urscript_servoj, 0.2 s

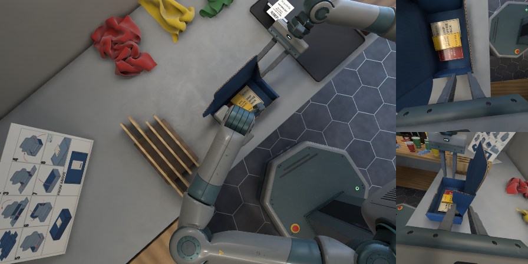R joints 69 15 -66 75 103 -67 -53, 652 120 880, -15 75 -64, 98 20 1, 36. L joints 77 58 -80 117 83 -92 -20, 527 312 838, 0 -1 -100, -98 -20 0, 34. Torso joints 625. Base. Camera 492 464 1858, 9 -6 -99, -52 -85 0
servoj([1.1964, 0.2677, -1.1605, 1.3167, 1.8009, -1.1745, -0.9215]) # right
rq_move(183) # right
servoj([1.3454, 1.0066, -1.3990, 2.0403, 1.4553, -1.5981, -0.3482]) # left
rq_move(187) # left
set_torso([0.625])
set_base([0.000, 0.000, 0.0000])

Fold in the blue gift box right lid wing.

servoj([1.2035, 0.2189, -1.1637, 1.2710, 1.7882, -1.1676, -0.9186]) # right
servoj([1.3313, 1.0020, -1.4104, 2.0348, 1.4361, -1.5882, -0.3452]) # left
set_torso([0.624])
set_base([0.000, 0.000, -0.0001])
